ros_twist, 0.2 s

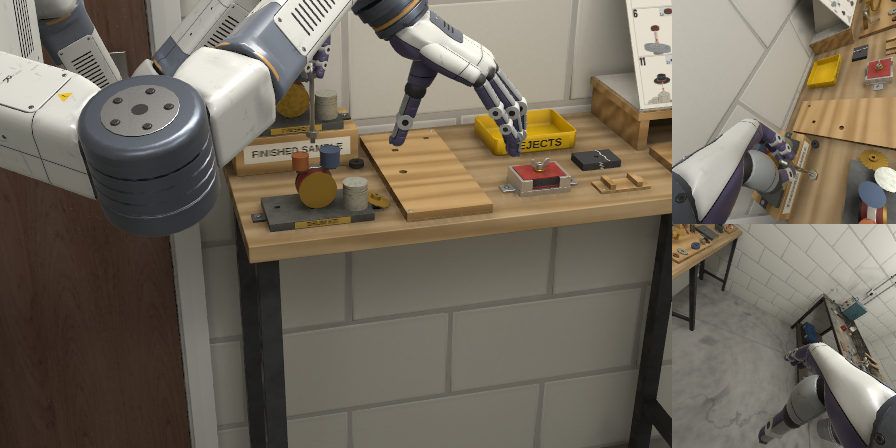R 622 -64 343, 0 0 -100, 100 0 0, 96, tips 15 -12 123, 21 106 124, 4 106 125, -13 107 122, -28 104 102. L 403 531 207, 1 1 -100, -45 -89 -1, 8, tips 15 -34 125, 24 -56 126, 6 -58 126, -10 -43 58, -22 -41 53. Base. Camera 594 -1068 757, -9 88 -46, 100 9 -2

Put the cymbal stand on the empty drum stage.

right_twist: {linear: {x: 0.000, y: 0.000, z: 0.000}, angular: {x: 0.00, y: 0.00, z: 0.00}}
right_gripper: {position: 0.096}
right_thumb: {thumb_x: 0.000, thumb_y: 0.000, thumb_z: 0.000}
right_index: {index_x: 0.000, index_y: 0.000, index_z: 0.000}
right_middle: {middle_x: 0.000, middle_y: 0.000, middle_z: 0.000}
right_ring: {ring_x: 0.000, ring_y: 0.000, ring_z: 0.000}
right_little: {little_x: 0.000, little_y: 0.000, little_z: 0.000}
left_twist: {linear: {x: -0.133, y: -0.175, z: -0.010}, angular: {x: 0.00, y: -0.01, z: -0.03}}
left_gripper: {position: 0.000}
left_thumb: {thumb_x: 0.000, thumb_y: 0.000, thumb_z: 0.000}
left_index: {index_x: 0.000, index_y: 0.000, index_z: 0.000}
left_middle: {middle_x: 0.000, middle_y: 0.000, middle_z: 0.000}
left_ring: {ring_x: 0.000, ring_y: 0.000, ring_z: 0.000}
left_little: {little_x: 0.000, little_y: 0.000, little_z: 0.000}
cmd_vel: {linear: {x: 0.000, y: 0.000}, angular: {z: 0.00}}
